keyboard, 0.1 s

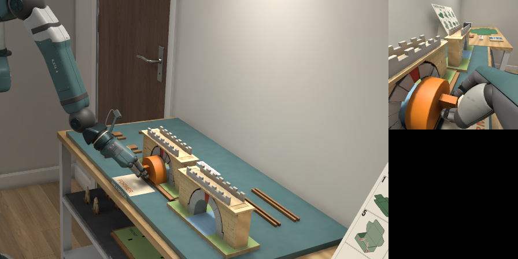R -99 683 1451, 58 75 33, 49 0 -87, 2, tips 15 33 124, 16 55 125, 7 44 64. Base. Camera 732, 2 35 94, 100 -7 0

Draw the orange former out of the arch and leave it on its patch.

> a1 r1 s1 x2
